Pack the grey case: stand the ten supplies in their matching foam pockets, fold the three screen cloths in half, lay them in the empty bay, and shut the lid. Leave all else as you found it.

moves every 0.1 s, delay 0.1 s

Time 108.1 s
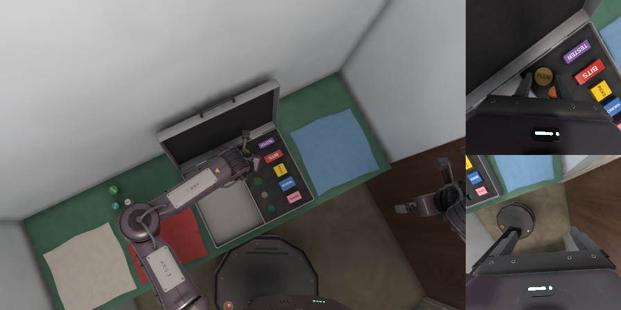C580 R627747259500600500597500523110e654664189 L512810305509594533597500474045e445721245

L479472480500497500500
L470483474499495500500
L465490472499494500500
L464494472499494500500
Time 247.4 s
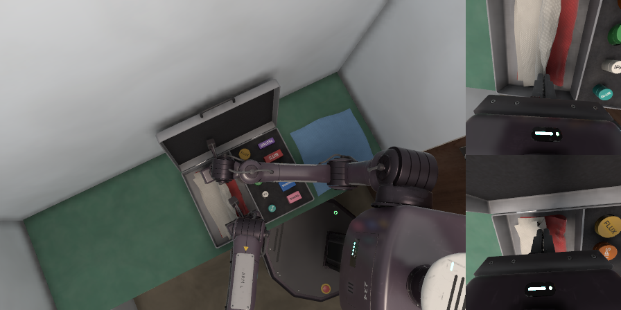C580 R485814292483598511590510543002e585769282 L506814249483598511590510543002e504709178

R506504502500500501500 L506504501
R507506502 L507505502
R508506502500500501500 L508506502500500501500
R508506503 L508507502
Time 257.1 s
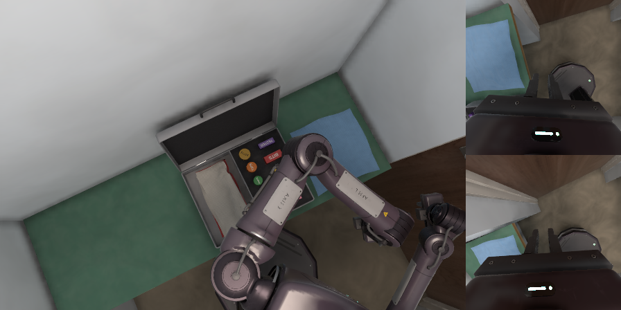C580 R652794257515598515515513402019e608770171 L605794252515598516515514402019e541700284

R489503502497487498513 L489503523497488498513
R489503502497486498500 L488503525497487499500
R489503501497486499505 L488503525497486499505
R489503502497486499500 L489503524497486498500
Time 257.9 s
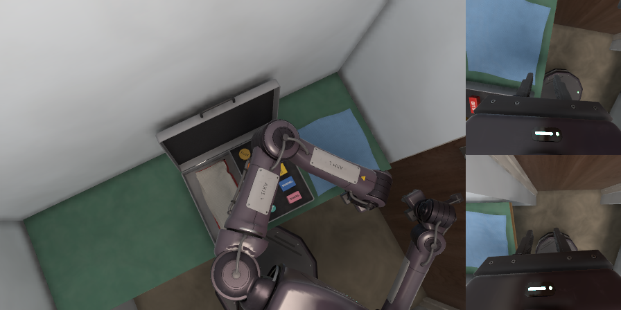C580 R644797259514598512552503414042e607770171 L597797273513598513552504415042e524703292

R488504505498486499500 L492504524498486498500
R486505506499486499500 L492505523499487499500
R486506507500486500500 L493505523500486500500
R486506508500486501500 L494505523500486500500
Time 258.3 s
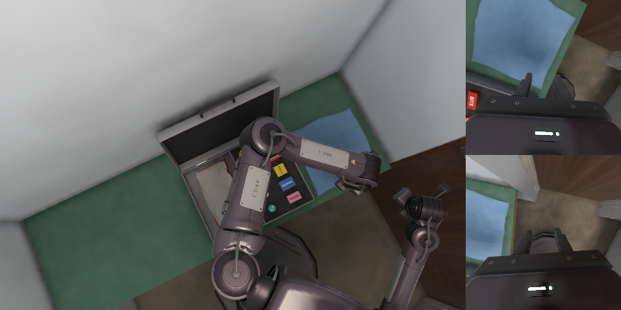C580 R639799262513598512569500428046e606770172 L593799285513598512569500427046e518704294

R485505508500486500500 L495506523500486500500
R484506509500486500500 L495506523500486500500
R484506510500486500500 L496506523500486500500
R484506510500486500500 L496506523500486500500
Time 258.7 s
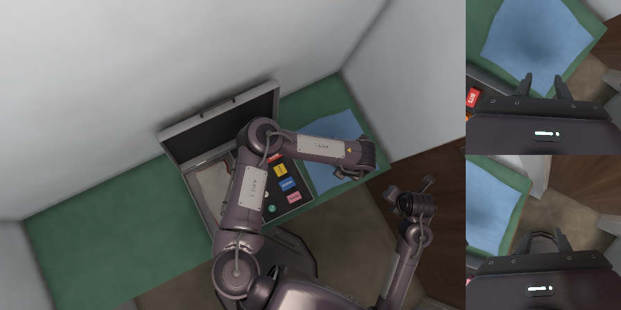C580 R632802266510599514583500444046e603770174 L591802295510599514583500444046e516706294

R484507510500486500500 L495506523501486500500
R484506510501486500500 L495507523501486500500e504501499
R485506509501486500500 L496507523500486500500e506502498
R485507510500486500500 L496506522500486500500
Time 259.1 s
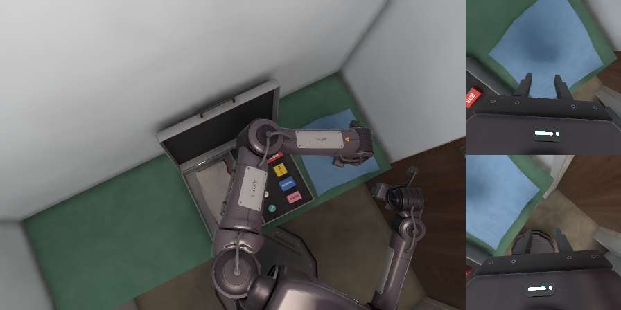C580 R625805271507598516593500464046e601770176 L589805306506598516593500463046e517708294

R485507510500486500500 L496507521500486500500
R485508511500486500500 L497508520501486500500
R485508511500486500500 L497509518501486500500
R486509511500486500500 L498508517500486500500
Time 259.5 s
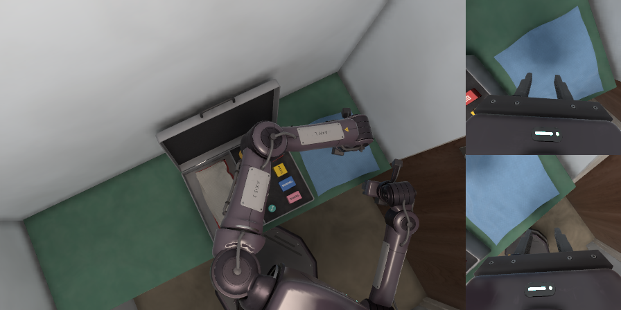C580 R619809276503599517599500485046e600769180 L588809316502599517599500485046e520711292

R486509512501486500500 L499508516500486500500
R485509512501486501500 L499509515501486499500
R485510512500486500500 L499509515501486499500e514514492
R486510511500486500500 L498510516500486500500e518517488
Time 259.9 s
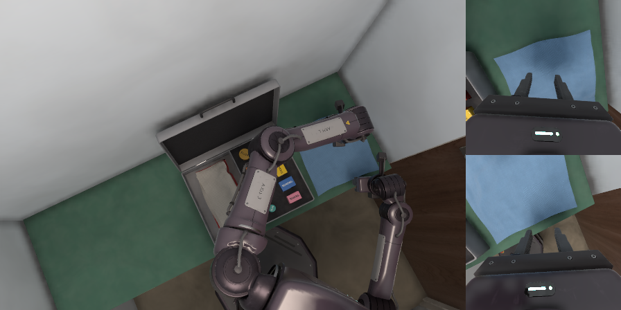C580 R613813282499598518600500507046e600768184 L588813324499598517600500506046e524714290

R487509512500486500500 L498510515500486500500e521514487
R488509510500488500500 L498508513500488500500e522512486
R489507509500490500500 L499506511501490500500e523511486
R491505506500491500500 L499505508501491500500e523507485
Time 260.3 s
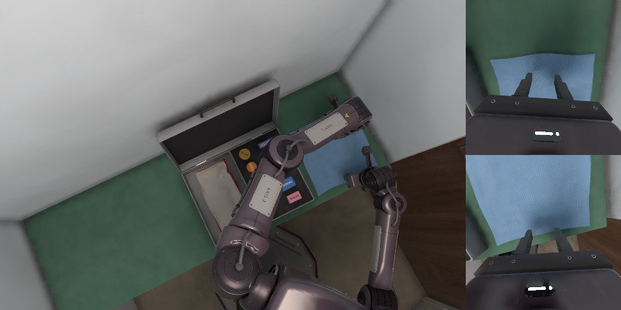C580 R607818287496599516596500527046e601767190 L587818331496599516596500527046e531720285

R494504504501494500500 L499503505500494500500e521504486
R497501502501497500500 L498501501500497500500e514502491
Le506500496
R500499499
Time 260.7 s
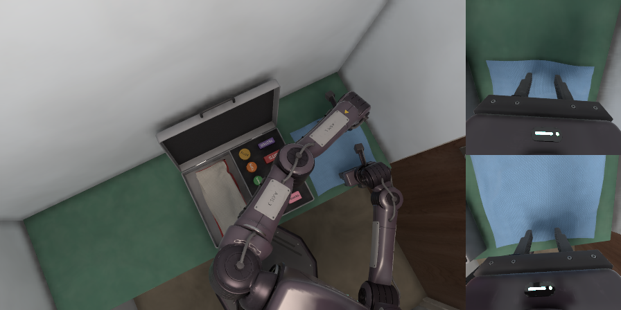C580 R604820290494598516593500536046e602766192 L587820334494599516593500536046e538722281

hold
hold
hold
L499498496
R501499498 L499497495
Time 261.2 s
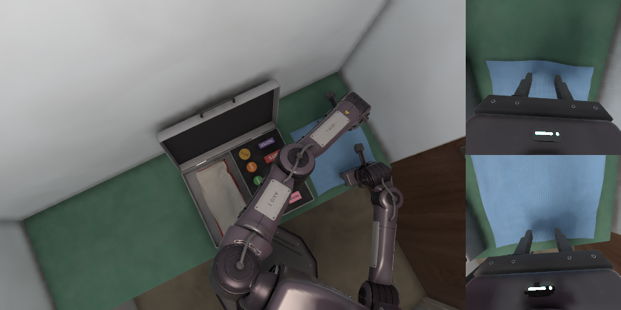C580 R604820290494598516593500536046e602766192 L587820335494598516593500536046e538722281

hold
hold
hold
Re505497506
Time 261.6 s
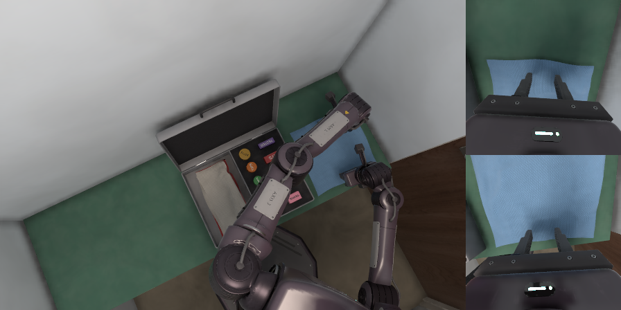C580 R604820290494598516593500536046e602766192 L587820334494598516593500536046e537722281

Re511496510
Re514495512
Re515494512
Re517492513
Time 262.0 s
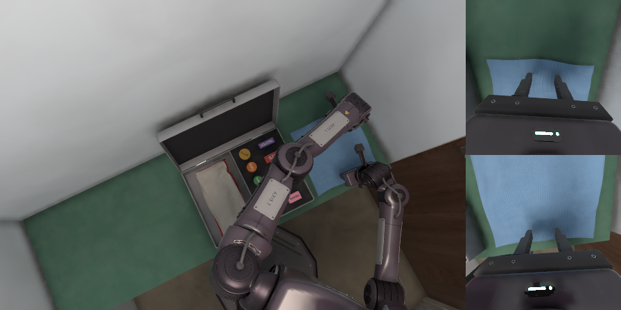C580 R604820290494598516593499536046e606765194 L587820334494598516593500536046e537722281

Re519491514
Re522490514
Re524488514
R500499500e525486514
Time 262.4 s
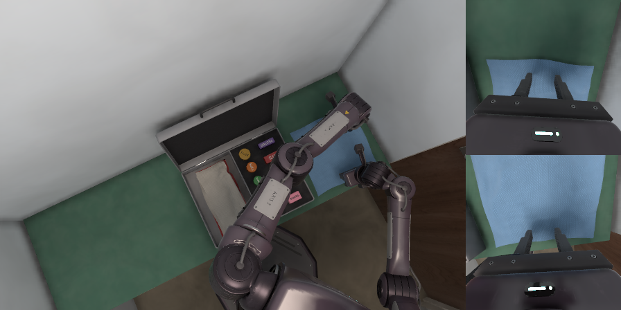C580 R604820290494598517593499536046e614762198 L587820334494598516593500536046e537722281

Re526484514
Re526483514
Re526482514
Re524480514
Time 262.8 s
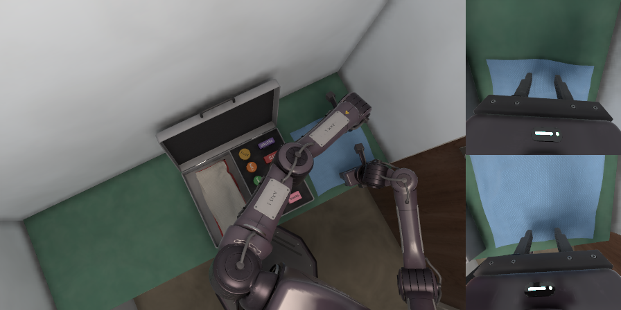C580 R604820290494598517593499536046e625756203 L587820334494598516593500536046e537722281

R499499498e522478513
Re520477514
Re518476514
Re516475515
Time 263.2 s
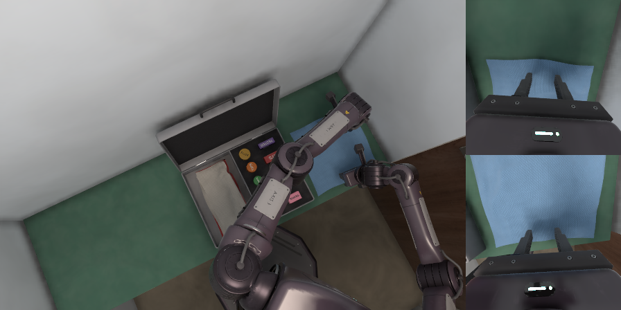C580 R604820290494599516593499536046e636747208 L587820334494598516593500536046e537722281

Re514473515
Re511473516
Re509473516
Re507472516
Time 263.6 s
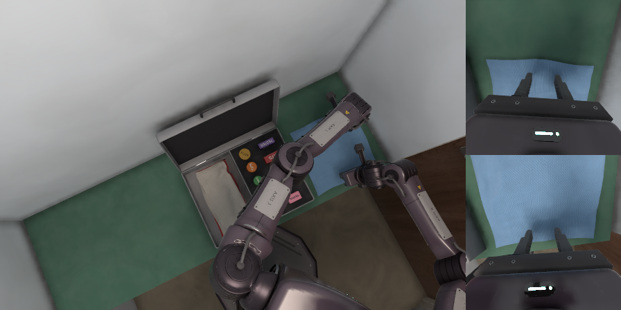C580 R604820290494598516593499536046e643736214 L587820334494598516593500536046e537722281

Re504471516
Re501476514
hold
hold
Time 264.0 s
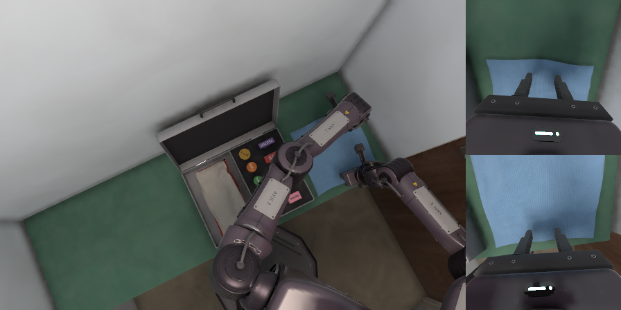C580 R605820290494598516593499536046e645724220 L587820334494598516593500536046e537722282

hold
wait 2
Le501506496
Le497510496
L496500497e496511497
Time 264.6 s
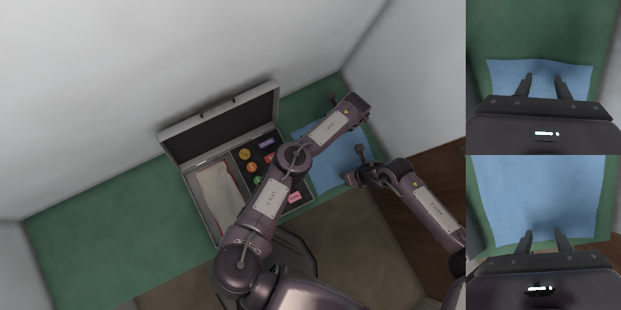C580 R605820290494598516593500536046e645723220 L588819334494598516593500536046e536723281

Le496511497
R500499499 Le496511496
Le496512495
Le495514494
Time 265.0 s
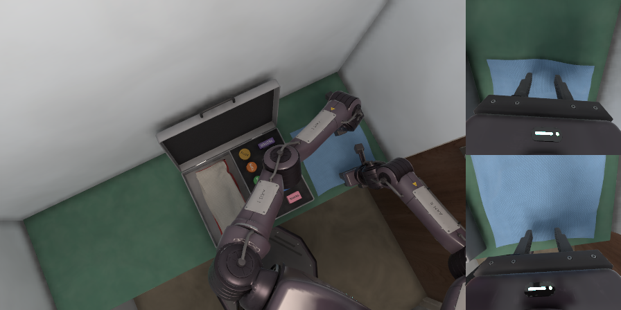C580 R604820290494598516593500536046e645723220 L587820334494599516593500536046e532729281

Le495515493
Le496515492
Le496515491
Le497516489
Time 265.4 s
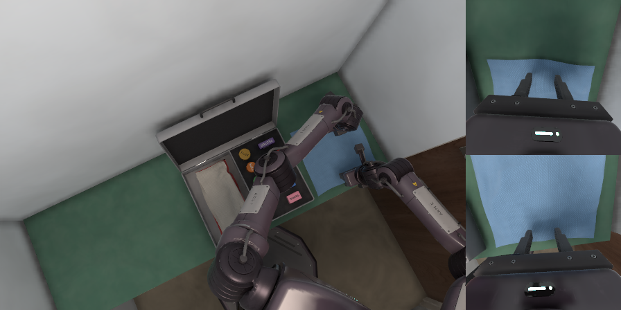C580 R604820290494598516593500536046e645723220 L587820334494599516593500536046e528736278

Le498516488
Le499515488
Le500513487
Le501512487
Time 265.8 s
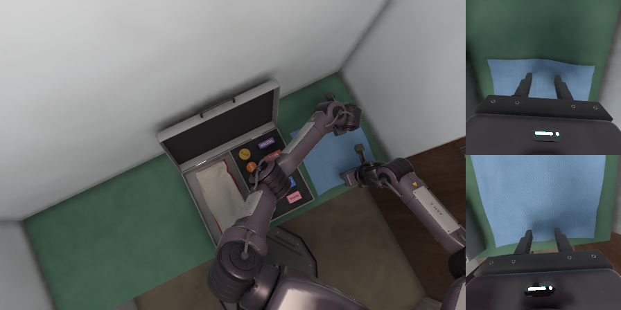C580 R604820290494598516593500536046e645723220 L587820334494599516593500536046e526744272

Le501510488
hold
hold
hold
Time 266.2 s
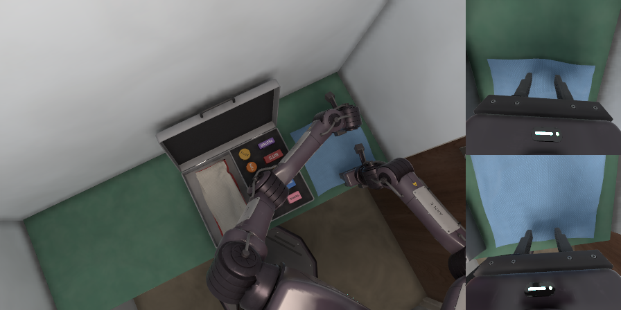C580 R604820290494598516593500536046e645723220 L587820334494599516593500536046e525749267

hold
R499502499 L499502499
R499508498 L499508499
R499512498 L499511499
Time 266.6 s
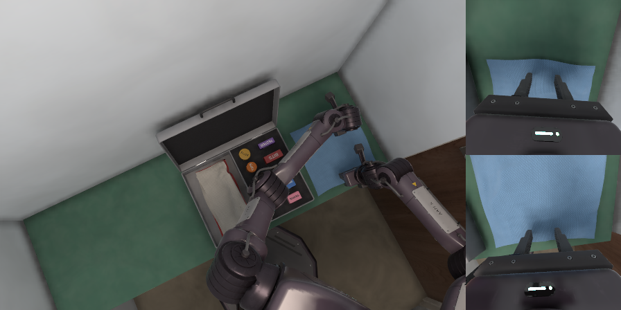C580 R604821290494598516593500536046e645724220 L587821334494598516593500536046e525749267

R500511499 L499511499
L499506499
R500499498 L499500498
hold
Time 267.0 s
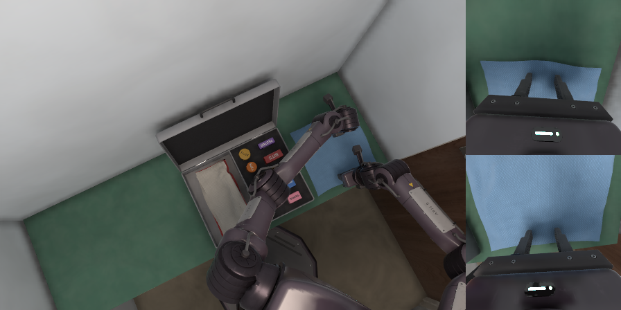C580 R604825290494598516593500536046e644726220 L587825334494598516593500536046e526748268

R500499499 L499499498
R499500500 L499501499
R499501500 L500502500
L500502499
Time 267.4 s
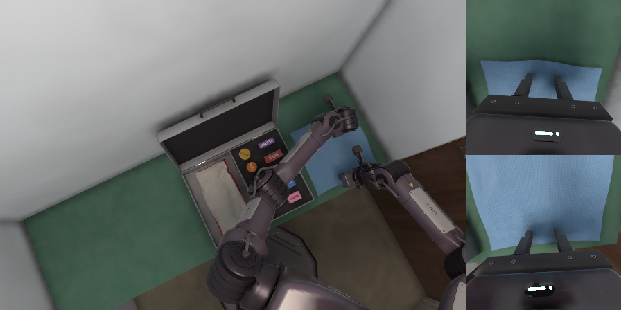C580 R604825290494598516593500536046e644726220 L587826334494598516593500536046e525749268

R500500499 L499501499
R499500499 L498501498
R499501499 L499500499
R499501499 L499500499
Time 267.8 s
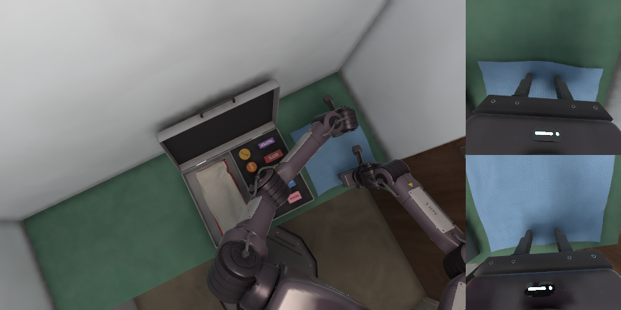C580 R604826290494598516593500536046e644726220 L587826334494598516593500536046e526748268

hold
R500500499
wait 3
R500500499 L499501499
R500501499
L499502499
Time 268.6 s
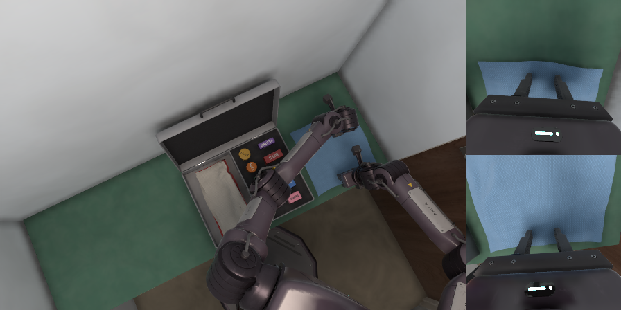C580 R604826290494598516593500536046e643726220 L587826334494598516593500536046e526748268

R499501500500500500492 L499502499500500500490
L499502499500500500490
L499502499500500500490
R500501500500500500490
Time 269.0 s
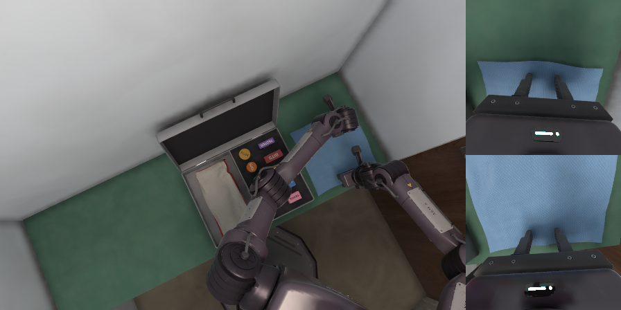C580 R604826290494598516593500536046e643726220 L587826334494599516593500536046e527748268

hold
hold
R500502499500500500492 L498502498500500500491
hold
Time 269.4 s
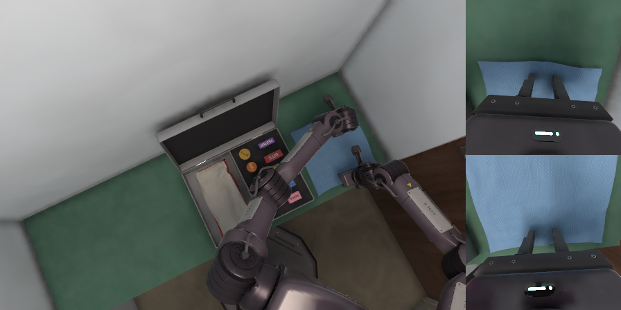C580 R604827290494598516593500536036e643726220 L587826334494599516593500536036e527747268

hold
hold
L499503499500500500503
hold
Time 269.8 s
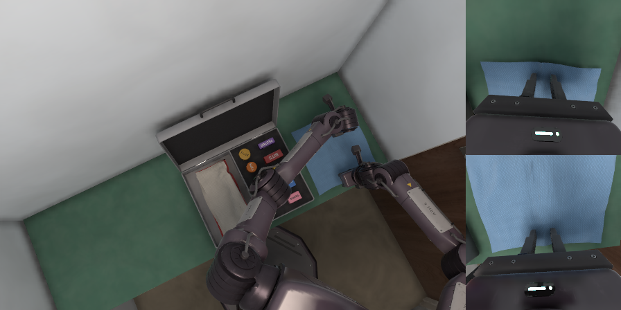C580 R604827290494598516593500536029e643726220 L587826334494598516593500536028e526748268

R500502499500500500492 L498503498500500500493
L498502498500500500490
L498503498500500500490
L498503498500500500490
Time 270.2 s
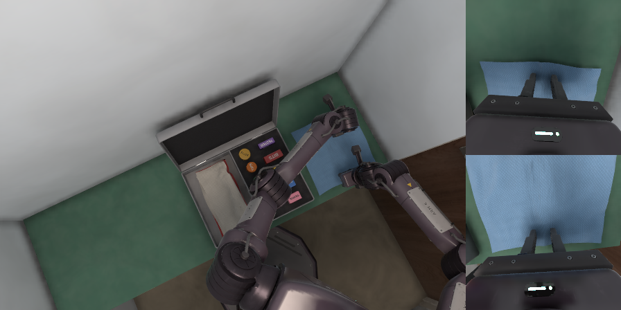C580 R604827290494598516593500537029e643726220 L587826334494598516593500536030e526748268

hold
L499503498500500500503
R501501499500500500492 L499503498500500500492
R500502499 L498503498500501500490
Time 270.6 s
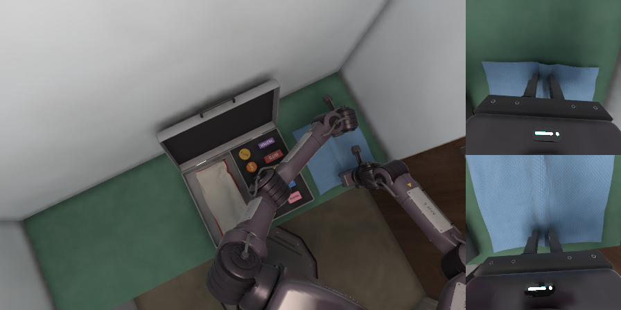C580 R604827290494598516593500537021e643726220 L587826334494598516593500537023e526748268

R500502499 L498503498500501500490
L498503498500500501490
hold
hold
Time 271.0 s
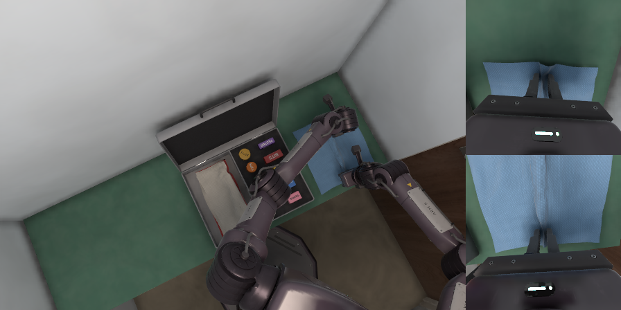C580 R604827290494598516593500537013e643726220 L587826334494598517593500536013e526748268

R500502499500500500495 L499502498500500500494
hold
R500502499500501500495 L498503498499500500504
hold
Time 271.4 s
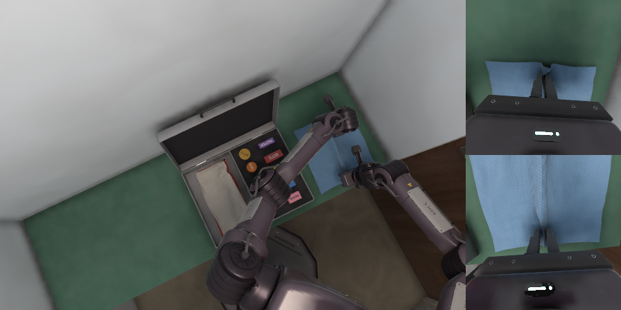C580 R604827290493598516593500537013e643726220 L587826334493598517593500536005e526748268

R500502499500500500500
L498502498
R500502499500500500495 L498502498500500500495
hold
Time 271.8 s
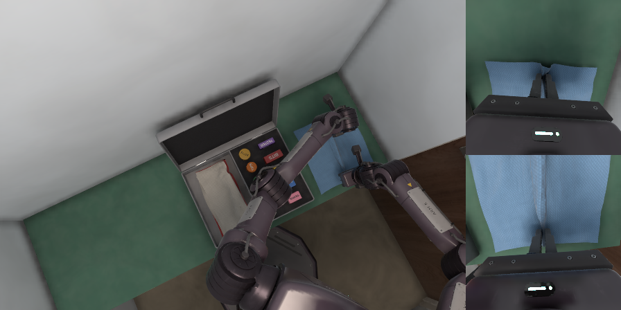C580 R604827290494598516593500536007e643727220 L587826334494598516593500536008e527747268

L498503498
hold
hold
hold
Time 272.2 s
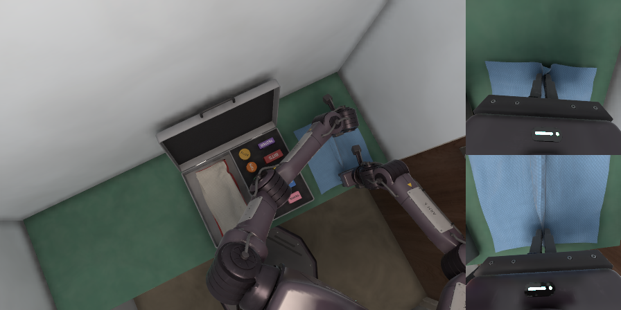C580 R604827290494598516593500536002e643727220 L587826334494598516593500537002e526748268

hold
hold
R500503499
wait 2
R500498498 L498498498
R500493498 L498492498
R500486499 L499485499
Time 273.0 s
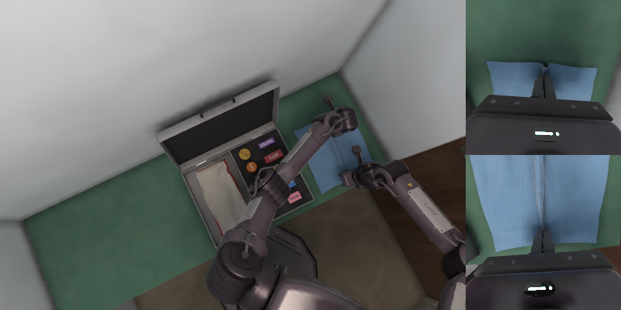C580 R604826290493598516593500536002e643727220 L587826334494599516593500536002e526748268

R499480499 L499480498
R499479498 L499478498
R499480498 L499479498
R500480499 L500480499
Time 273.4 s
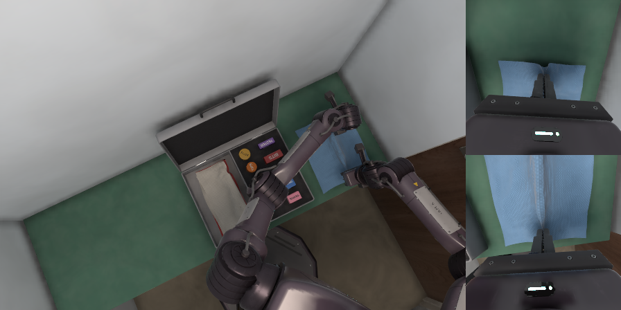C580 R604818290494598517593500536002e646724220 L587818334494598516593500536002e525750267

R500480500 L500480499
R500480499 L500480499
R500480498 L499480499
R500480499 L499480498
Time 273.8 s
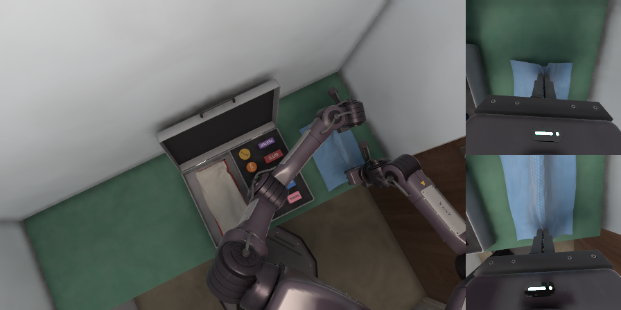C580 R604809290493598517593500536002e648720219 L587809334494599516593500536002e525750266

R499480499 L499480498
R498480498e501489504 L498480498
R498480498 L498480498
R498481498 L497481498
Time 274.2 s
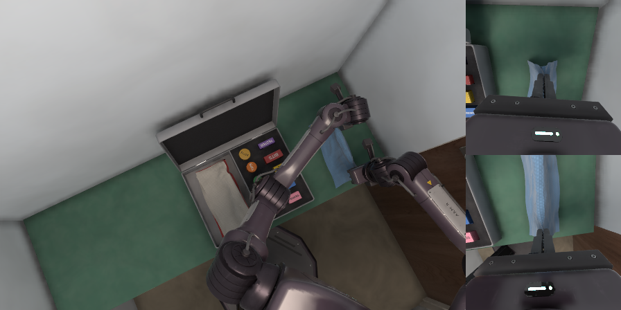C580 R604801290494598516593500536002e650716220 L586801334494599516593500536002e526751264

R496481497 L496480498
R495481497e500488504 L496480497
R496481497e500480506 L495480496
R494481496e500477506 L494481496
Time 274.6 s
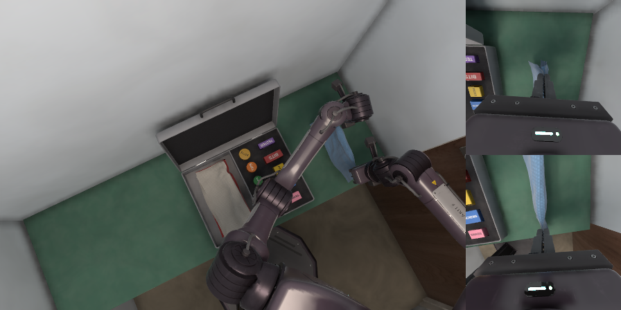C580 R602792289494598516593500536002e651712220 L585792333494599516593500536002e528752262

R494481496e499481505 L494482496
R493481496e498484505 L493482496
R493482496e498485504 L492482496
R494484496e497483505 L494483496
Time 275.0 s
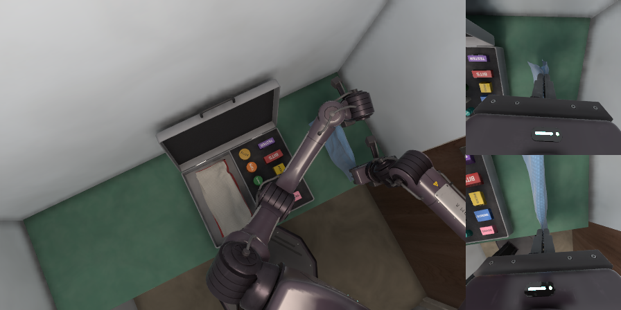C580 R600784288494598516593500536002e651703222 L582784332494599516593500536002e530753260

R494485496e498486503 L495485496e506496500
R495489496e498491502 L495489497e505495501
R497492497e498492503 L497491498
R498496498e498496503 L498495498
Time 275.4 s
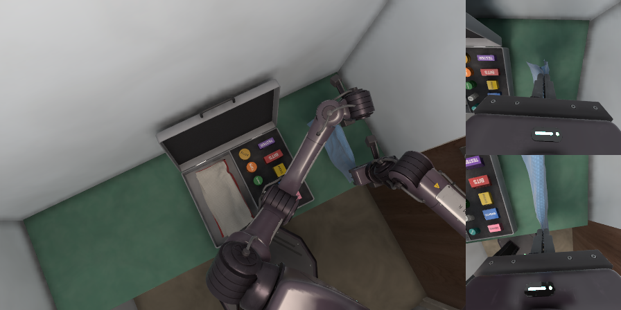C580 R598779287494598516593500536002e651696222 L580779331494599516593500536002e532752258

hold
L499500499
hold
hold
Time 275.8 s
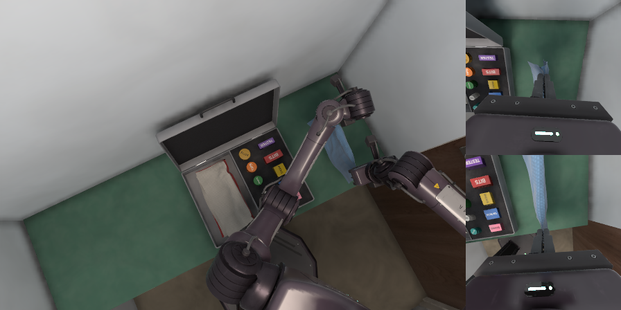C580 R597778287493598516593500536002e651695223 L580778331494599516593500536002e533752258

hold
L500499500
hold
hold
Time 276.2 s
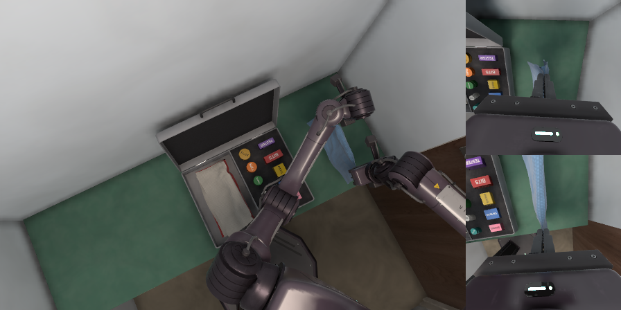C580 R597778287493598516593500536002e651695223 L580778331494599516593500536002e533752258

hold
hold
hold
hold
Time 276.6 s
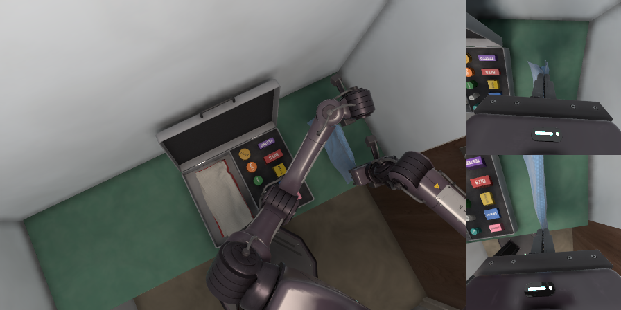C580 R597778287493598516593500536002e651695223 L580778331494599516593500536002e533752258

hold
hold
hold
B498502500
B492506501
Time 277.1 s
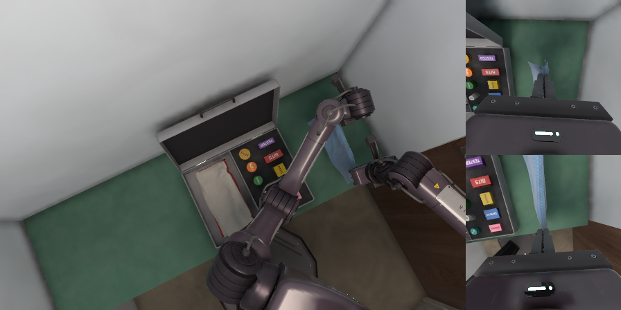C580 R597778287493598516593500536002e651695223 L580778331494599516593500536002e533752258

B483512502
B473519504
R495497497 L495498497 B465525506
B459529507
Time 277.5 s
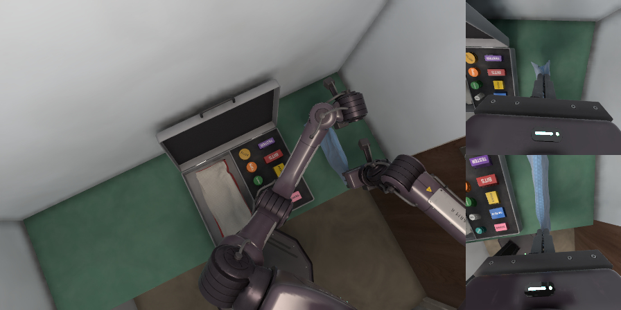C580 R590779284493598516593501537002e643695219 L573778328493599516593501537002e525752254

B454533507
B450536507
B448537508
B448537509
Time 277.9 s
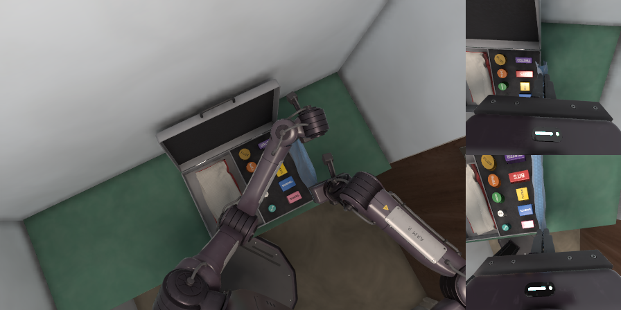C580 R565778273493598516592500539002e620695211 L546778317493599516592500539002e501752243

B448537508
B450535508
B454533507
B460529507
